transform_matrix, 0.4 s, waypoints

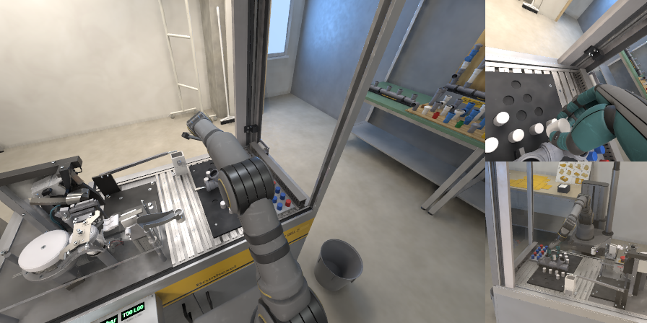R 603 -49 120, -7 9 -99, 56 -82 -11, 15, tips 13 26 104, 18 54 105, 4 53 105. Base. Camera 17 122 618, 69 -33 -65, -43 -90 0
matrix: 0.822 0.565 -0.072 0.603 0.569 -0.818 0.085 -0.049 -0.011 -0.111 -0.994 0.120; gripper: 0.015; thumb: 0.013 0.026 0.104; index: 0.018 0.054 0.105; middle: 0.004 0.053 0.105
base: 0.000 0.000 0.000

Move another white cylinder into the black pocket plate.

matrix: 0.822 0.563 -0.088 0.648 0.570 -0.812 0.123 -0.050 -0.002 -0.151 -0.989 0.045; gripper: 0.000; thumb: 0.013 0.030 0.103; index: 0.018 0.050 0.104; middle: 0.004 0.052 0.105
